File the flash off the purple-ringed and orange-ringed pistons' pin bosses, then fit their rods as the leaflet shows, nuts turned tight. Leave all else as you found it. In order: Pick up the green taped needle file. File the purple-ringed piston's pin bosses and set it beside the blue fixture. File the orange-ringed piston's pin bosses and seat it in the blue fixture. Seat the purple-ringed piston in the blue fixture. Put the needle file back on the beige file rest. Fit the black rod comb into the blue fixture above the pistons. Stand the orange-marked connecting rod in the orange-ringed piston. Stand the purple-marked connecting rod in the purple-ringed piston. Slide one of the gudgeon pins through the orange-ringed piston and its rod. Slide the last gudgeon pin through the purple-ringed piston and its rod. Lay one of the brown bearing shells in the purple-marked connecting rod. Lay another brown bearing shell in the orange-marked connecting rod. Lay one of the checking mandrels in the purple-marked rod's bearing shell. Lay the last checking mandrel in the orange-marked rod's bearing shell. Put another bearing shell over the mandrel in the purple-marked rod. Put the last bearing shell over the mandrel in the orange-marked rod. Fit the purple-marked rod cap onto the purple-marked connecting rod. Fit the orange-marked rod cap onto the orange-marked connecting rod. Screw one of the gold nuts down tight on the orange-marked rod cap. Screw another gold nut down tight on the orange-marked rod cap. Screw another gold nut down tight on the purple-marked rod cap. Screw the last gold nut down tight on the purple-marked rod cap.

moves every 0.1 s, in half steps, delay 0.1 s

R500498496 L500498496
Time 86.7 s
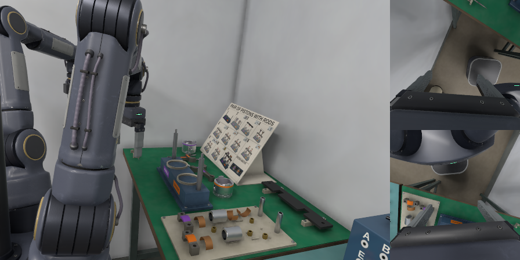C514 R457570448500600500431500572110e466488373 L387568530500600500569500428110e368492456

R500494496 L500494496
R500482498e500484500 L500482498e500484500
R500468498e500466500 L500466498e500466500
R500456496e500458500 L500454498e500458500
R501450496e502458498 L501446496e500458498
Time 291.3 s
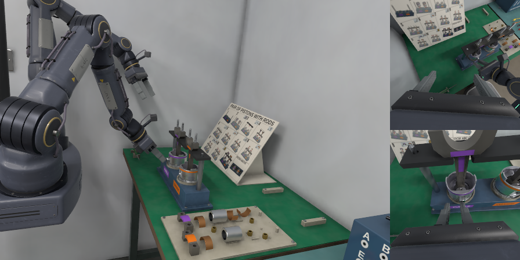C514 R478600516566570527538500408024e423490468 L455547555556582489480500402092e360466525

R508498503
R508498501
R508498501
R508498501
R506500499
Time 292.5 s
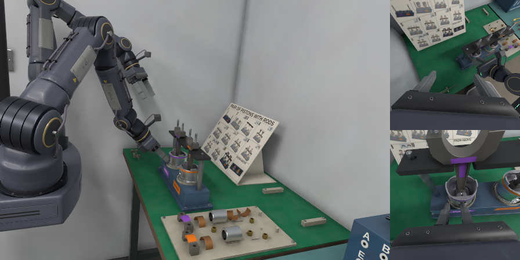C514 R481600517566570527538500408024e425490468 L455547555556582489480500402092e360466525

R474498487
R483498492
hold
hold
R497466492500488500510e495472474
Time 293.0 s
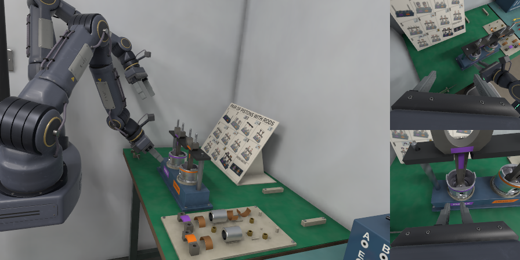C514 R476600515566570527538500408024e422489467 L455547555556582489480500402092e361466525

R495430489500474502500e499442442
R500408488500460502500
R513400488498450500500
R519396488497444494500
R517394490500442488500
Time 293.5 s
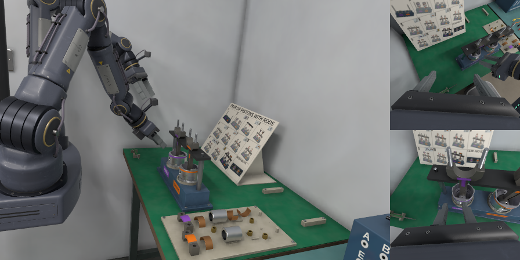C514 R476582514555571544562500422034e425475450 L455547555556582488480500402092e361466525

R519392490500442482500
R522396485499442476500
R535412475495442472500
R550432462488446469500
R568462449482450466500
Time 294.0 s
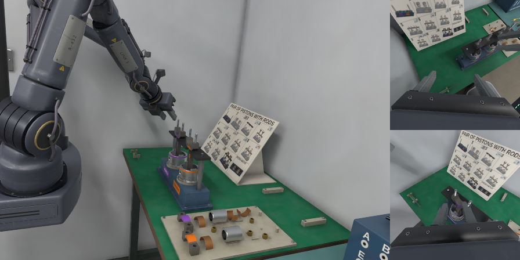C514 R483555510537564568592483466034e437465417 L455547555556582488480500402092e361466525

R581486439475456465500
R586498433471458465500
R586502433467458466500
R586502433465460466500
R585502435465460466500
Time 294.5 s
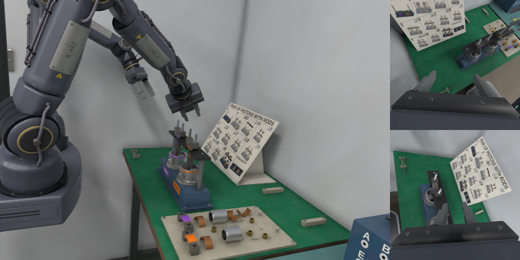C514 R505551494529570565586451515034e447469403 L455547555556582489480500402092e361466525

R586502433464458466500
R584504433462458467500e534520496
R584502433460460469500e534522502
R584504433458460471500e535522508
R579512438457458475500
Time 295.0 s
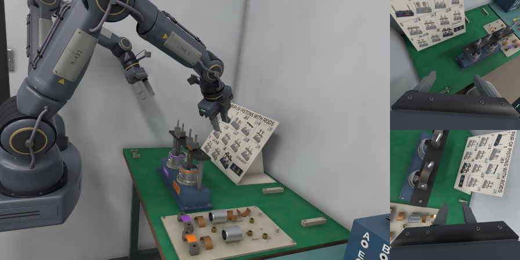C514 R529552476530581550553442562034e455473401 L455547555556582489480500402092e360466524

R567528443455456479500
R545556458456454489500
R523582473458452499500
R515598478458450505500
R513602478461452507500
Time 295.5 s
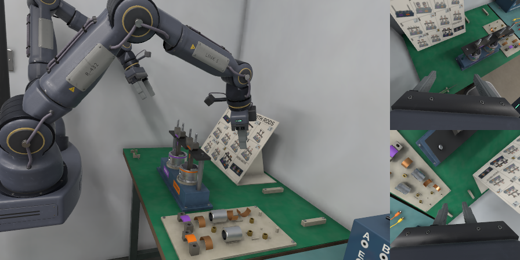C514 R544564463525593526511470595034e468483407 L455547555556582489480500402092e360466524

R513602478467454510500
R513602478471456514500
R514606480478460515500
R512600482486466516500
R508584487492476513500
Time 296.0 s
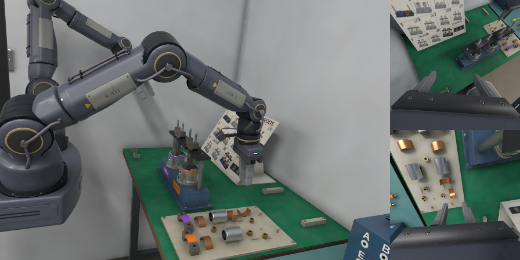C514 R549593458507600504469498595034e483503418 L455547555556582489480500402092e360466524

R505566491495486507500
R501536496498494502500
hold
hold
hold
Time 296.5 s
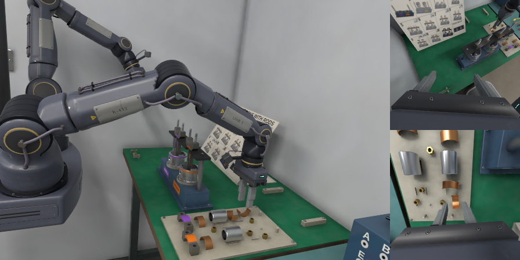C514 R550607456500600500457500590034e488516420 L455547555556582489480500402092e360466524

hold
hold
hold
R498498500
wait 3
R498516498500498500500
R500534498
R500540498
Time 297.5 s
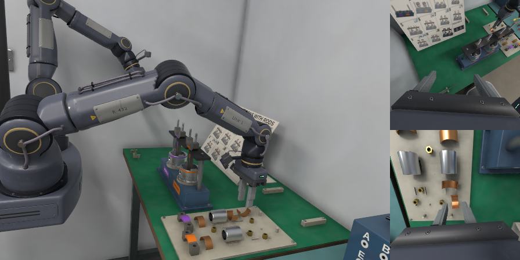C514 R550609456500600500457500590034e489516421 L455547555556582489480500402092e360466524

R498536500
R498528500
R498518498
R498510498
hold
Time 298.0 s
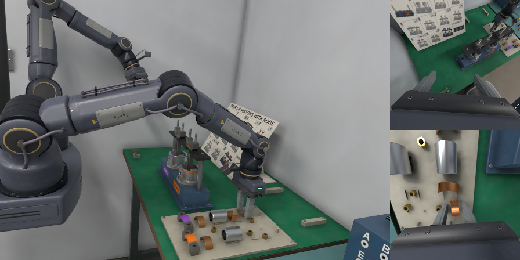C514 R551617456500600500457500590034e490522422 L455547555556582489480500402092e360466524

hold
hold
R498498498500500500466
hold
hold
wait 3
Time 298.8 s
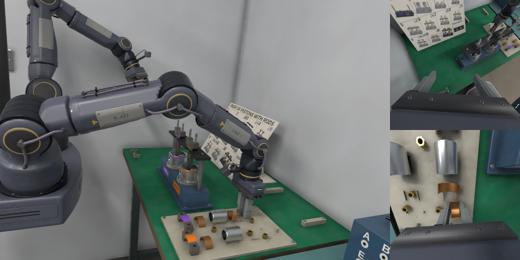C514 R550618456500600500457500590020e490522422 L455547555556582489480500402092e360466524

hold
hold
R498480500
R496450502500502500500
R485424512500510500500
R471412526500524498500
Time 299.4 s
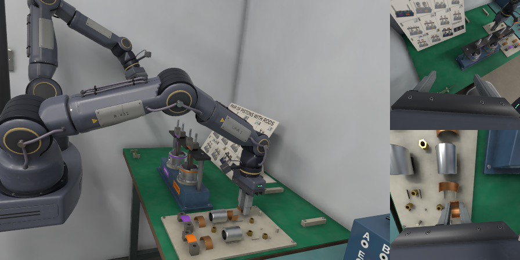C514 R550614456500600500457500590020e489519421 L455547555556582489480500402092e360466524

R461410539498534498500
R455414544498538500500
R454412548500542500500
R453412546500542500500
R451410546500540500500e464454515
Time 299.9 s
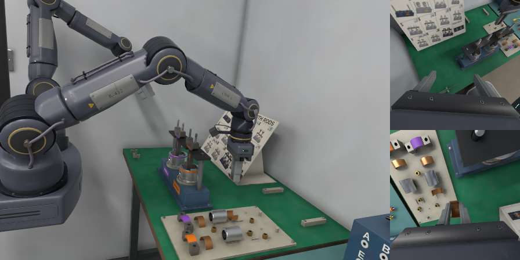C514 R540590467501600499487501599020e480501425 L455547555556582489480500402092e360466524

R453412544500540500500
R453412544500542500500
R453414546500540500500
R453416546500540500500
R453414546500540500500
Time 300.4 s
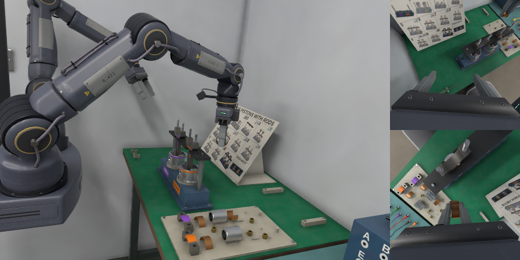C514 R528566480501600499525501597020e469489430 L455547555556582489480500402092e360466524

R451414546500542500500
R450418549500542500500
R444432553498542500500
R437450562498544500500
R430472571500544498500
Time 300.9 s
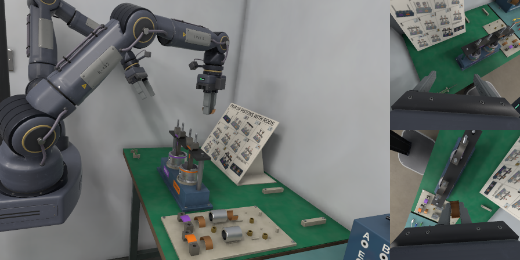C514 R514544493501600498561501579020e459484438 L455547555556582489480500402092e360466524

R428500571500542498500
R430528567500544500500
R441556558502544498500
R453570544502536498500
R471564526500524500500
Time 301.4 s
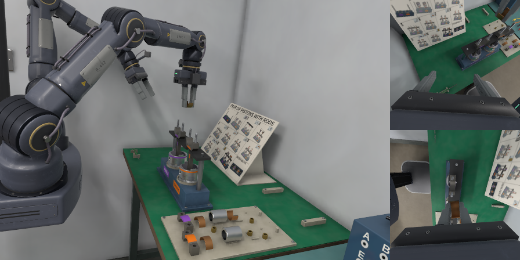C514 R496547512501600497588501548020e450485450 L455547555556582489480500402092e360466524

R485546512500514500500
R494520503
R498502498502500500500
hold
hold
